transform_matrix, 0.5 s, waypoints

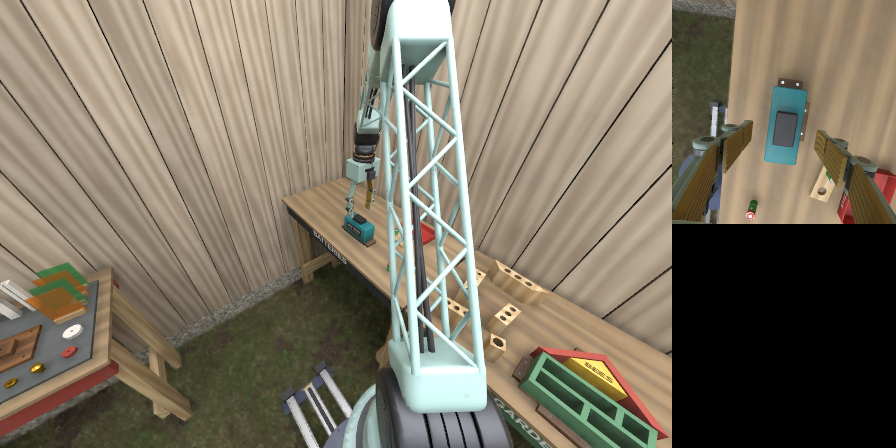R 680 -468 161, 0 0 -100, 0 -100 0, 100. Base. Camera 49 157 740, 63 -49 -60, -61 -79 0
matrix: 1.000 0.002 -0.002 0.680 0.002 -1.000 0.002 -0.468 -0.002 -0.002 -1.000 0.161; gripper: 0.100
base: 0.000 0.000 0.000

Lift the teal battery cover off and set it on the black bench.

matrix: 1.000 -0.006 0.000 0.679 -0.006 -1.000 0.001 -0.470 0.000 -0.001 -1.000 0.083
